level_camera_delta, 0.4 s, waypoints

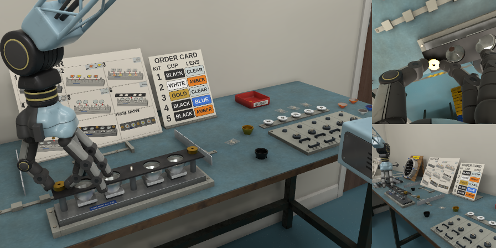R -288 401 668, 0 100 0, 100 1 8, 19, tips 0 -22 175, 30 100 175, 0 20 178, -30 94 177. Base. Camera 1308, -2 39 92, 100 4 0

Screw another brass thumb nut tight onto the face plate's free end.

R500499500500511500485t500506498i500500500m500489497r500500500 B500500500
